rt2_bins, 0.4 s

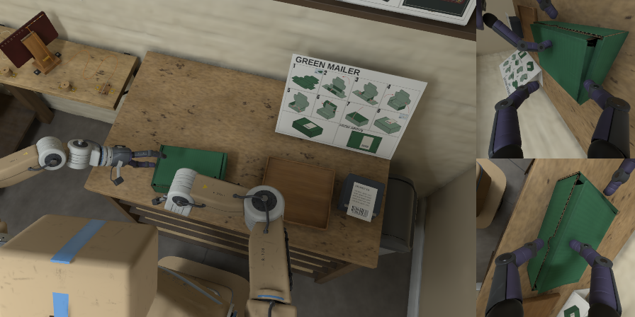R 383 62 944, 40 23 -89, 77 44 46, 41, tips 0 -27 146, 0 31 147. L 438 165 988, 38 -76 -53, -12 53 -84, 74, tips 0 55 146, 0 -35 147. Base. Camera 62 -215 2073, 38 11 -92, 28 -96 0

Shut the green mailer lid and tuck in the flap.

0 127 127 116 128 128 128 211 128 128 128 128 126 127 136 135 135 151 179 149 143 128 113 128 128 128 128 128 128 128
